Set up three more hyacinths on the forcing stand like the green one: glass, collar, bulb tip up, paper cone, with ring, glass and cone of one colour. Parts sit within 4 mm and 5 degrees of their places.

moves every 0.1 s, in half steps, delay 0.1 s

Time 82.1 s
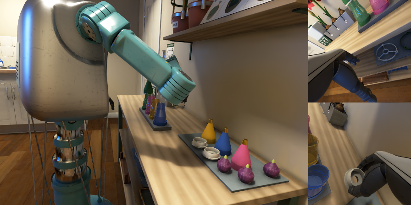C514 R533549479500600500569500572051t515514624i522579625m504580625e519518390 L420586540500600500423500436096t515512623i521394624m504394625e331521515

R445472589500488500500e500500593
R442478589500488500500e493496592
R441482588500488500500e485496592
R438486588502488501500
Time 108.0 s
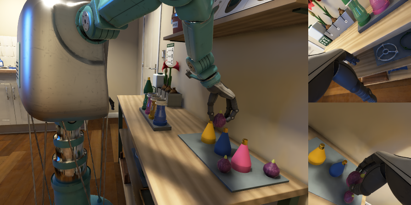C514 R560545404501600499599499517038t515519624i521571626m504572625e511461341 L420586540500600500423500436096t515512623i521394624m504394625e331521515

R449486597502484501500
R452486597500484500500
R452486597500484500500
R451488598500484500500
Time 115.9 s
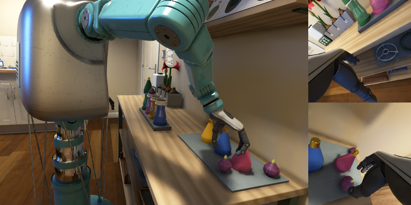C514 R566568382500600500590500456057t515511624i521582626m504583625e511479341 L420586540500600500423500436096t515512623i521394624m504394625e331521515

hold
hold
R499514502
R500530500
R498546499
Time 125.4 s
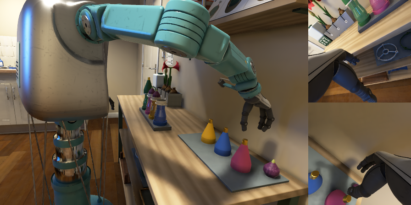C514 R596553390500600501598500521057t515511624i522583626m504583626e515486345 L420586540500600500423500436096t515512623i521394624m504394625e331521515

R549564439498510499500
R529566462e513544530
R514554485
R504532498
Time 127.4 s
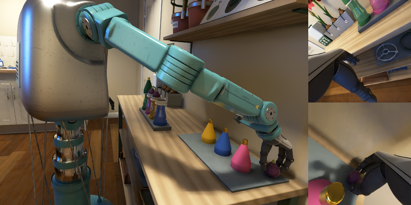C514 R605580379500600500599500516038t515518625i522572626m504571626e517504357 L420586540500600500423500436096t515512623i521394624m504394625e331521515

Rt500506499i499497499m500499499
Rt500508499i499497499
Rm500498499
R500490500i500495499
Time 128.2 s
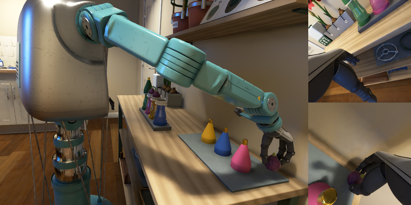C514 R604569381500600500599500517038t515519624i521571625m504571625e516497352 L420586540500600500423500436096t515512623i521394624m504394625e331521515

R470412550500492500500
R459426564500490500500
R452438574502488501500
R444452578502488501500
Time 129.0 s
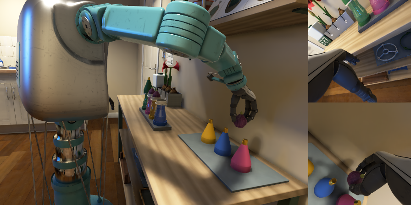C514 R582546410500600500595500532038t515519624i521571625m504571625e515484345 L420586540500600500423500436096t515512623i521394624m504394625e331521515

R427482580502486501500
R427484580502486501500
R425486579500486500500
R425488579500486500500e514536531
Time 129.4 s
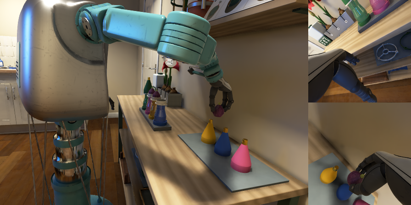C514 R566543427500600500591500541038t515519624i521571625m504571625e516490348 L420586540500600500423500436096t515512623i521394624m504394625e331521515

R425488579500486500500
R425488579500484503500
R424490578500484503500
R424490578500486500500
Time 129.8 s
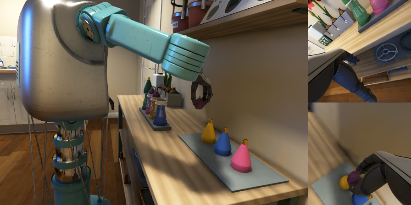C514 R550541443500600500586500551038t515519624i521571625m504571625e520499358 L420586540500600500423500436096t515512623i521394624m504394625e331521515

R424490578500486500500
R424492578500486500500
R424494578500486500500
R424494578500486500500
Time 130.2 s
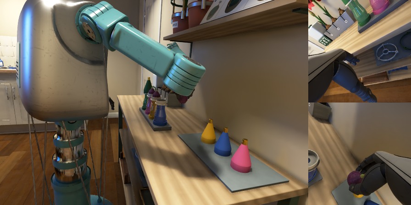C514 R534539460500600500581500559038t515519624i521571625m504571625e522510375 L420586540500600500423500436096t515512623i521394624m504394625e331521515

R424496578502486501500e501530591
R425500576500486503500e498524589
R430504570500486500500
R445510556500490500500
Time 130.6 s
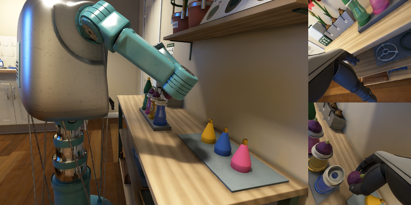C514 R518539476500600500574500567038t515519624i521571625m504571625e521516393 L420586540500600500423500436096t515512623i521394624m504394625e331521515

R465518536500494500500
R482518517
R494510505502498501500
hold
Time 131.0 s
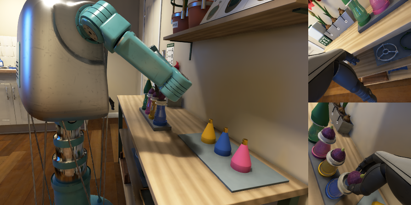C514 R513542481500600500572500569038t515519624i521571625m504571625e519518398 L420586540500600500423500436096t515512623i521394624m504394625e331521515

hold
hold
hold
R500512500
R502524501
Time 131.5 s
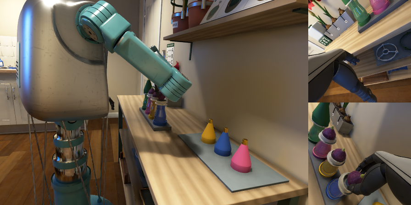C514 R513542481500600501572500570038t515519624i521571625m504571625e519519398 L420586540500600500423500436096t515512623i521394624m504394625e331521515

R502528501
R500522500
R500512500
hold
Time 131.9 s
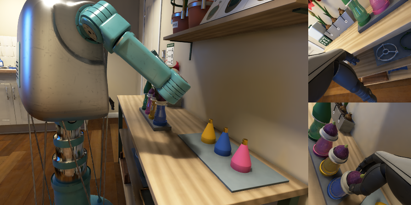C514 R513547481499600500572500570038t515519624i521571625m504571625e518520397 L420586540500600500423500436096t515512623i521394624m504394625e331521515

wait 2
Rt501504500i500498500m500499500
R500502500t500501500i500499500m500499500
Rt500499500i500501500m500501500
Rt500498500i500502500m500502500
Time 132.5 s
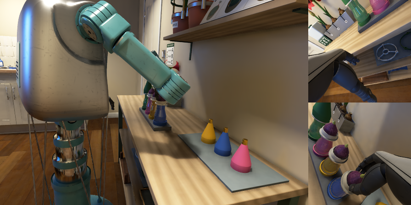C514 R514547481500600501572500570040t515517624i521572626m504572625e518520396 L420586540500600500423500436096t515512623i521394624m504394625e331521515

Rt500498500i500503500m500503500
Rt500497500i500503500m500503500
Rt500493500i500509500m500509500
R500498500t500495500
R501484498
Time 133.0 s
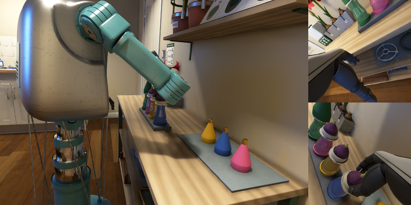C514 R514547481500600500572500570051t515513625i521579626m504579625e518520396 L420586540500600500423500436096t515512623i521394624m504394625e331521515

R504470495498502499500
R517468478498504499500
R533476457500506500500t500504500i500498500m500498500
R551488433500510500500t500510500i500492500m500492500e516474426
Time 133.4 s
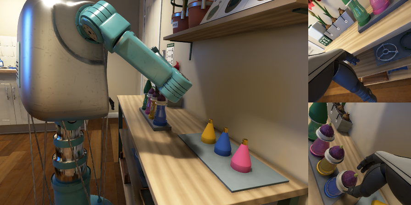C514 R517542476500600500574500568055t515512625i521582626m504582625e520518393 L420586540500600500423500436096t515512623i521394624m504394625e331521515

R560498418500514500500t500513500i500488500m500488500e511468406
R565506411500514500500i500488500m500489500e503464394
R568510411500514500500t500504499i500497499m500499499e496458396
R568512411500514500500t500499500i500498500m500499500e491450400
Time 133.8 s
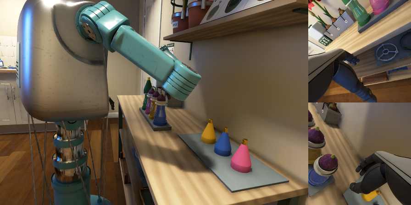C514 R530542458500600500580500560031t515524624i521570626m504571625e521510372 L420586540500600500423500436096t515512623i521394624m504394625e331521515

R567512412500516500500t500499500i500498500m500499500e486442406
R567510412500516500500t500504499i500495499m500497500
R567510412500514500500t500501500i500498500m500499500
R568512411498514499500t500502500i500499500
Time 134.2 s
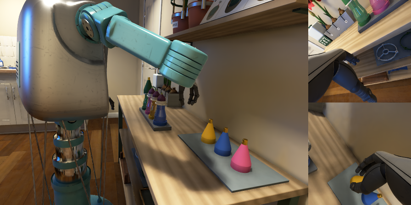C514 R545545440500600501586500551028t515525624i521567625m504570625e517497353 L420586540500600500423500436096t515512623i521394624m504394625e331521515

R567510412498514499500t500504500i500497500m500499500
R567510412500514500500t501500500i499500500m501500500
R568508411500514500500t500499500i500502500m500499500
R568508411500516500500t500499500m500499500
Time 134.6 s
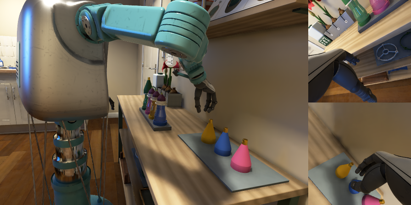C514 R559547421500600500591500542028t515526624i521567625m504569625e513480343 L420586540500600500423500436096t515512623i521394624m504394625e331521515

R567508412500516500500
R567510412500514500500
R565510411498514499500
R564514413498514499500
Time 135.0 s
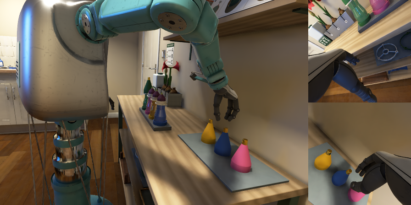C514 R573549402500600500595500532028t515525624i521569625m504569625e511470340 L420586540500600500423500436096t515512623i521394624m504394625e331521515

R562520419500514500500
R547528438500510500500
R529528462500506500500
R513520482
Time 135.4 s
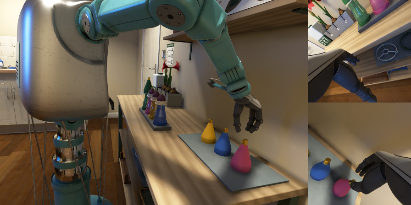C514 R583554389500600500597500525028t515526624i521569625m504569625e511471340 L420586540500600500423500436096t515512623i521394624m504394625e331521515

R504508495498502499500
hold
hold
R500500500
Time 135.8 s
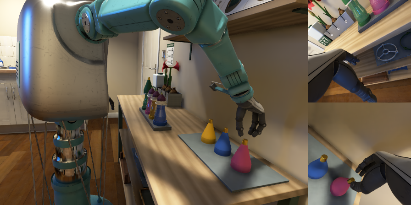C514 R583555388500600500597500524028t515526624i521569625m504569625e511471340 L420586540500600500423500436096t515512623i521394624m504394625e331521515

R500508500
R500524500
R500536500t500504500i500495500m500495500
R500538500
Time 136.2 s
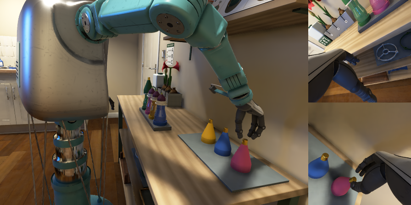C514 R583559388500600500597500524026t515526624i521568625m504568625e512475341 L420586540500600500423500436096t515512623i521394624m504394625e331521515

R500528500t500504500i500495500m500495500
R500514500t500503500i500495500m500495500
Rt500503500i500495500m500495500
Rt500503500i500495500m500495500
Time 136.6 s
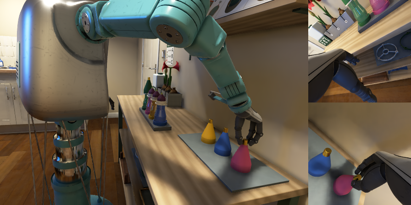C514 R583563388500600500597500524015t516531624i521561625m504561625e512478341 L420586540500600500423500436096t515512623i521394624m504394625e331521515

Rt500503500i500495500m500495500
Rt499499500i500495500m500495500
Rt500501500i500499500m500499500
Rt500506498i499497498m500500499
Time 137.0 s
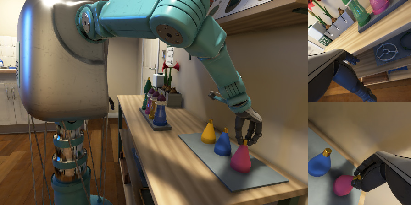C514 R583563388500600500597500524012t515530625i522557626m504557626e512478341 L420586540500600500423500436096t515512623i521394624m504394625e331521515

Rt501509498
R500498500t501509498i500496499m500498499
R500480500t501507499i500495499
R500456503t500506499
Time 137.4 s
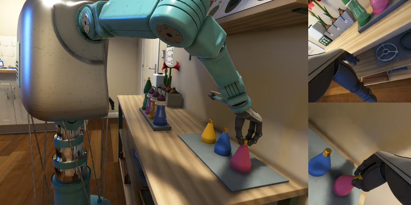C514 R583561388500600500597500524010t516533624i521558626m504558625e512476341 L420586540500600500423500436096t515512623i521394624m504394625e331521515

R496426509500498500500
R489406517
R480400533502494501500
R472404547502492501500
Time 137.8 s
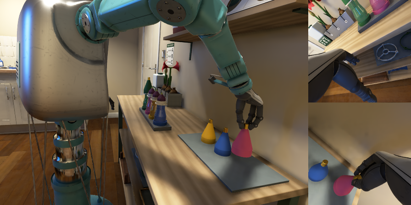C514 R581543392500600500597500526010t515532625i521557626m504558625e510464340 L420586540500600500423500436096t515512623i521394624m504394625e331521515

R464416561500492500500e489478494
R458428571500490500500e497500498
R451440581499488502500
R447450586499488502500
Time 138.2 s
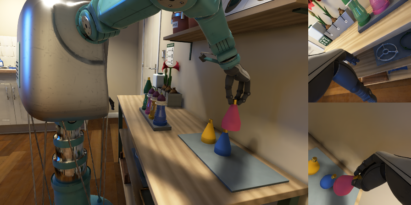C514 R572527407500600500594500533010t515532625i521557626m504558625e509463339 L420586540500600500423500436096t515512623i521394624m504394625e331521515

R447460590502486501500
R448466591502486501500
R445470592500486500500
R444474593500488500500
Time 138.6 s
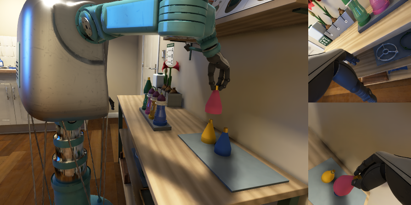C514 R561520426500600500591500542010t515532625i521557626m504558625e516483346 L420586540500600500423500436096t515512623i521394624m504394625e331521515

R443476595500486500500
R443478595500486500500
R443482595499486502500
R442484596499486502500
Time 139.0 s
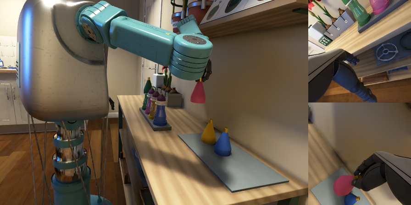C514 R549515446500600500586500551010t515532625i521557626m504558625e525498367 L420586540500600500423500436096t515512623i521394624m504394625e331521515

R442486596500486500500
R442486596500486500500e522502600
R442488596502486501500e522476590
R443490595502486501500e517470586
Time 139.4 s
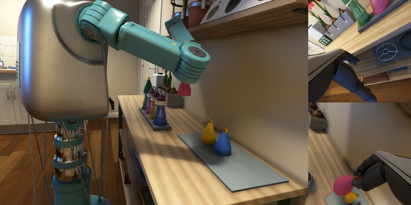C514 R538512464500600500581500558010t515532625i521557626m504558625e529500384 L420586540500600500423500436096t515512623i521394624m504394625e331521515

R443492595500486500500e511472588
R442490596500486500500t501507498e503472592
R442492596502486501500e494480594
R442494596502486501500e484488594
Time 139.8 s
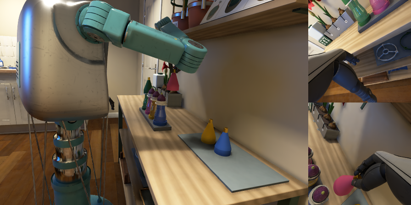C514 R524510487500600499574500567010t515532624i521558626m504558625e531493409 L420586540500600500423500436096t515512623i521394624m504394625e331521515

R443494595502486501500
R443494595503486500500
R442498596501486498500
R442500596500486500500e465476582
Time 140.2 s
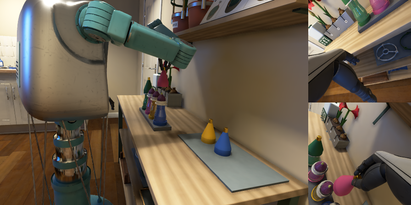C514 R512509507500600500567500574010t515532624i521558626m504558625e524491428 L420586540500600500423500436096t515512623i521394624m504394625e331521515

R443502595502486501500e467464573
R446508587503486500500e463474565
R460514565503490500500
R476520542502494501500
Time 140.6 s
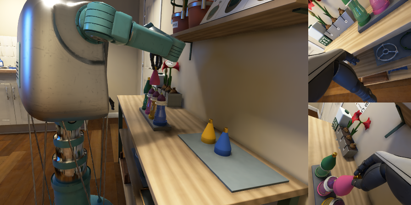C514 R501511525500600500560500580010t515532624i521558626m504558625e517486442 L420586540500600500423500436096t515512623i521394624m504394625e331521515

R490516520
hold
hold
hold
hold
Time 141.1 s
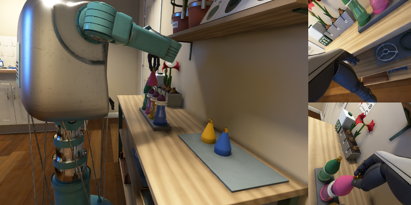C514 R500513527500600500559500581010t515532624i521558626m504558625e515487444 L420586540500600500423500436096t515512623i521394624m504394625e331521515

R500518500
R500536503
R500552503
R502558501
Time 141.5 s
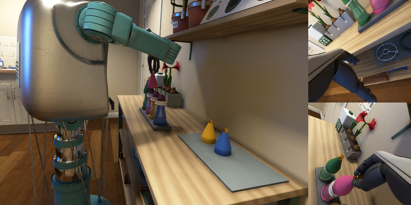C514 R500519528500600500559500581010t515532624i521558626m504558625e515490443 L420586540500600500423500436096t515512623i521394624m504394625e331521515

R500550500
R500536500
R500526500
R500520500
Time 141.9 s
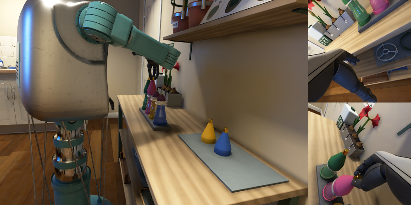C514 R500528528500600500559500581010t515532624i521558626m504558625e514495442 L420586540500600500423500436096t515512623i521394624m504394625e331521515

R500512500
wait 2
R500500500
hold
Rt501503499i500498499m500499499
R500502500t501500500i500499500m500499500
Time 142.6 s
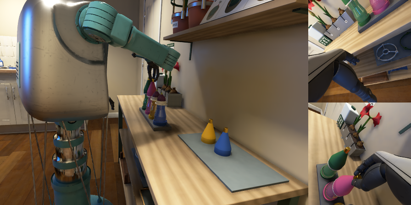C514 R500529528499600500559500581010t515532624i521558626m504558625e514496441 L420586540500600500423500436096t515512623i521394624m504394625e331521515

Rt500499500i500501500m500501500
Rt500499500i500502500m500502500
Rt500498500i500503500m500503500
Rt500497500i500503500m500504500
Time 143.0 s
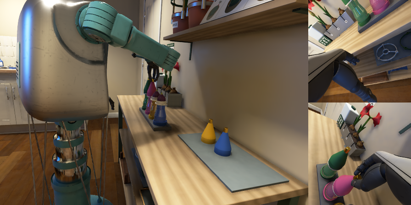C514 R500529528500600500559500581014t516531625i522559626m504559625e514496441 L420586540500600500423500436096t515512623i521394624m504394625e331521515

Rt500493500i500509500m500509500
Rt500495500
R500492500t500498500
R501476498
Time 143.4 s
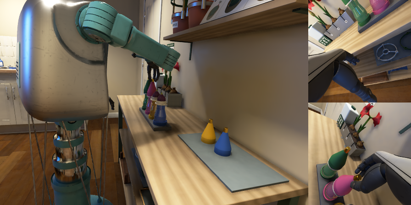C514 R500529528499600500559500581028t516525625i522568626m504567625e514496441 L420586540500600500423500436096t515512623i521394624m504394625e331521515

R510470487e513480492
R525478467498504499500
R545492444498506499500
R560506425500508500500
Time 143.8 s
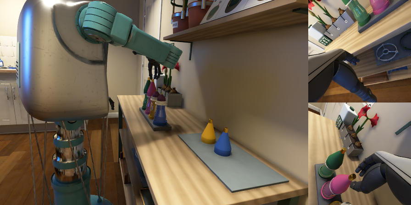C514 R504525523500600500560500580028t516525625i522569626m504568625e519494436 L420586540500600500423500436096t515512623i521394624m504394625e331521515

R567516415500510500500
R568520414500510500500
R567522415500510500500e534508405
R567526415500510500500
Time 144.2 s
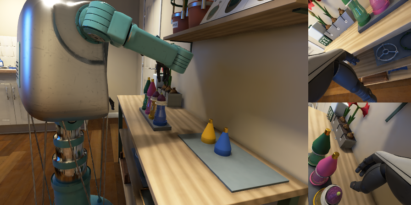C514 R518528506500600500566499575028t516526625i522569626m504568625e527497417 L420586540500600500423500436096t515512623i521394624m504394625e331521515

R568528414497510500500
R567526415497510500500
R567526415500510500500
R567526415500510500500
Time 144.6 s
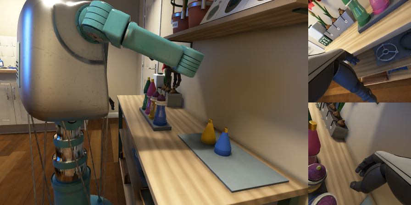C514 R532533488500600500571500570028t516526625i522569626m504568625e530499397 L420586540500600500423500436096t515512623i521394624m504394625e331521515

R567526415500510500500e500488407
R567528415500508500500
R567528415500510500500
R567528415500510500500
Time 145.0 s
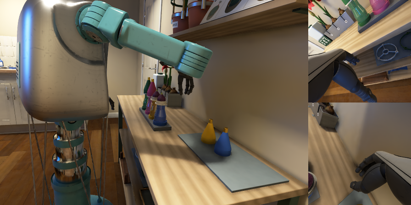C514 R546539469500600500575500566028t516526625i522569626m504568625e529496377 L420586540500600500423500436096t515512623i521394624m504394625e331521515

R567530415500510500500
R567532415498510499500
R563534417498510499500
R560538420500508500500
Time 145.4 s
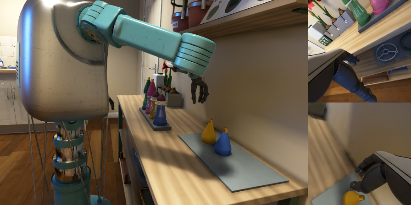C514 R560545451500600500580500560028t516526625i522569626m504568625e525493363 L420586540500600500423500436096t515512623i521394624m504394625e331521515

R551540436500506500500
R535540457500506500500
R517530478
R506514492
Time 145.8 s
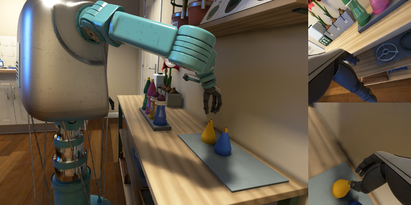C514 R569554440500600500583500556028t516526625i522569626m504568625e522492359 L420586540500600500423500436096t515512623i521394624m504394625e331521515

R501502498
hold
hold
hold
